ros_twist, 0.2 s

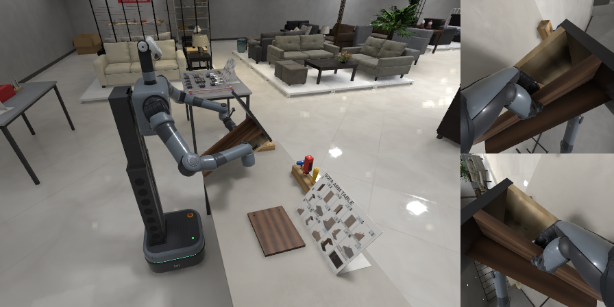R 548 -82 1027, -17 96 24, 51 29 -81, 13, tips 15 35 123, 25 64 124, 6 65 124, -14 65 121. L 540 93 1027, -14 -96 25, -51 29 81, 13, tips 14 -36 122, 25 -65 124, 6 -67 125, -14 -67 121. Base. Camera 196 -1303 1799, 18 81 -56, 98 -22 -1

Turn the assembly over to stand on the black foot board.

right_twist: {linear: {x: 0.037, y: 0.003, z: -0.040}, angular: {x: -0.01, y: 0.71, z: 0.00}}
right_gripper: {position: 0.000}
right_thumb: {thumb_x: 0.000, thumb_y: 0.000, thumb_z: 0.000}
right_index: {index_x: 0.000, index_y: 0.000, index_z: 0.000}
right_middle: {middle_x: 0.000, middle_y: 0.000, middle_z: 0.000}
right_ring: {ring_x: 0.000, ring_y: 0.000, ring_z: 0.000}
left_twist: {linear: {x: 0.036, y: 0.001, z: -0.042}, angular: {x: 0.00, y: 0.71, z: -0.01}}
left_gripper: {position: 0.000}
left_thumb: {thumb_x: 0.000, thumb_y: 0.000, thumb_z: 0.000}
left_index: {index_x: 0.000, index_y: 0.000, index_z: 0.000}
left_middle: {middle_x: 0.000, middle_y: 0.000, middle_z: 0.000}
left_ring: {ring_x: 0.000, ring_y: 0.000, ring_z: 0.000}
cmd_vel: {linear: {x: 0.000, y: 0.000}, angular: {z: 0.00}}
